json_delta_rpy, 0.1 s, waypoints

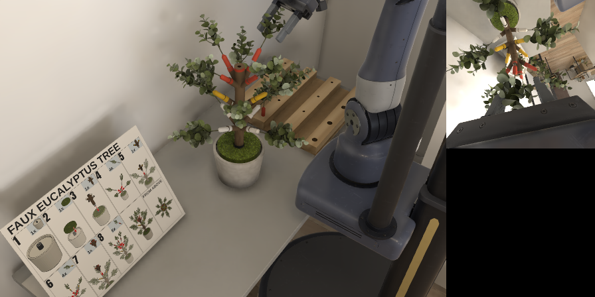R 364 0 466, 15 77 -62, -98 20 1, 55. Base. Camera -218 965 1173, 43 -56 -71, -80 -60 -1

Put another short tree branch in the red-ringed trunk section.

{"arm": {"position": {"x": 0.5, "y": 3.2, "z": -4.3}, "grip": 0.42}, "base": {"forward": 0.5, "left": -0.8, "turn_left": 0.1}}
